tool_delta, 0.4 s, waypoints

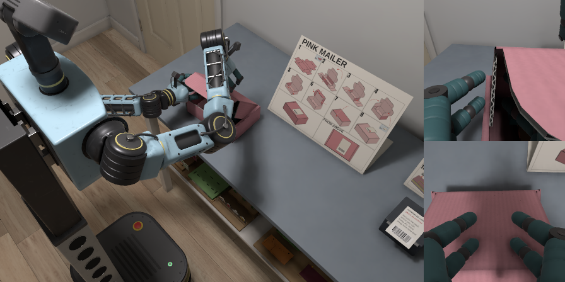R 16 1005 1013, 19 96 19, 72 0 -70, 40, tips 18 -28 131, 19 28 131, -19 28 131, -19 -28 131. L -93 1063 1073, 69 22 69, 71 -3 -70, 20, tips 19 18 131, 19 -18 131, -19 -19 131, -19 17 131. Base. Camera 1981, -3 80 60, 100 4 0

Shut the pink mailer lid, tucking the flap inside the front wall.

R500500501500500500500i500500500m500501501r500500500 L499503475500500500499t500501500i500500500m500501500r500501500 B500500500
